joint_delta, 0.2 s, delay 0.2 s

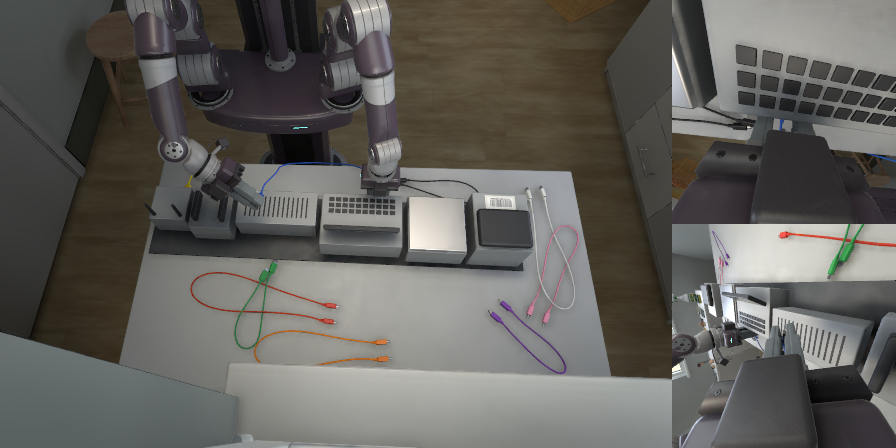R joints -5 4 26 110 73 46 -60, 435 -4 171, 24 71 -67, 23 -71 -67, 8. L joints 21 11 21 121 2 27 -23, 342 291 46, 0 -2 -100, -1 -100 2, 28. Torso joints 620. Base. Camera 918 227 1139, -41 -4 -91, -4 100 -2

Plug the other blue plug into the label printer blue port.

R499488491526465518550492 L495449469514496568509500 B500500500
